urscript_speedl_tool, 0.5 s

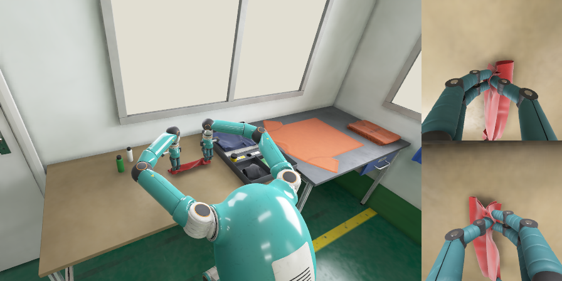R 44 870 1109, 3 100 -5, 49 -6 -87, 0, tips 0 -6 142, 12 7 144, -12 7 144. L -142 872 1003, 3 100 -5, -50 6 87, 0, tips 0 6 143, 12 -8 144, -12 -8 145. Base. Camera 1727, 5 55 83, 100 -8 0

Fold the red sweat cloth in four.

speedl(in_tool([0.001, 0.060, 0.018, -0.27, 0.00, 0.00]), a=5) # right
rq_move(255) # right
set_thumb([0.000, 0.000, 0.000]) # right
set_index([0.000, 0.000, 0.000]) # right
set_middle([0.000, 0.000, 0.000]) # right
speedl(in_tool([0.000, -0.060, 0.020, 0.26, 0.00, 0.00]), a=5) # left
rq_move(255) # left
set_thumb([0.000, 0.000, 0.000]) # left
set_index([0.000, 0.000, 0.000]) # left
set_middle([0.000, 0.000, 0.000]) # left
set_base([0.000, 0.000, 0.000])
